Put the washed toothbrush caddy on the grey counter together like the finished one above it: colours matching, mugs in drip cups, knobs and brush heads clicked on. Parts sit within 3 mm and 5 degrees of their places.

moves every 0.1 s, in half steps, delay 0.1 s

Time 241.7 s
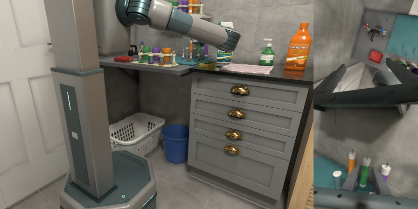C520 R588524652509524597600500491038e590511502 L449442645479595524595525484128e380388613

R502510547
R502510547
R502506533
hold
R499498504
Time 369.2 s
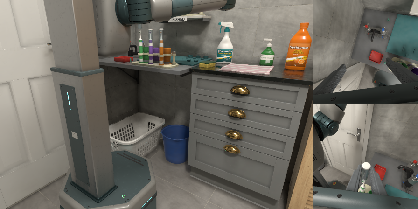C520 R478481598419554524529501596025e589463521 L449442645479595524595525483128e379389613

hold
hold
hold
R499502498502500499500
R500508500
R499514498
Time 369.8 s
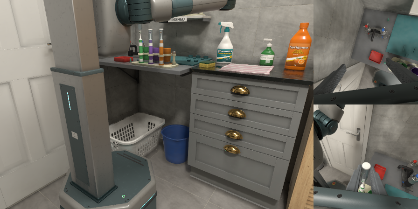C520 R478482598419554525529500596025e589463521 L449442645479595524595525483128e379389613

R498522499
R499540498
R500558500
R500568500
R500568500
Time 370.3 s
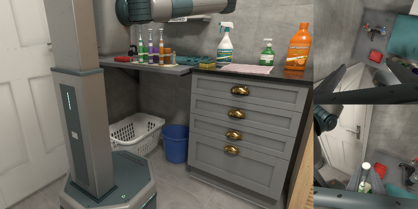C520 R478490599419554525529499596025e589467521 L449442645479595524595525483128e379389613

R500556500
R499542498
R499536498
R499534498
R499526498
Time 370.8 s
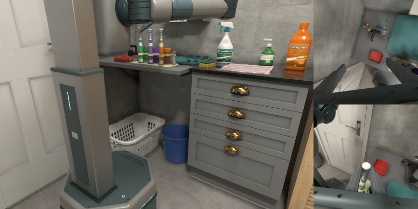C520 R478500599419554525529500596025e590474521 L449442645479595524595525483128e379389613

hold
hold
hold
R498500499500500500515
hold
hold
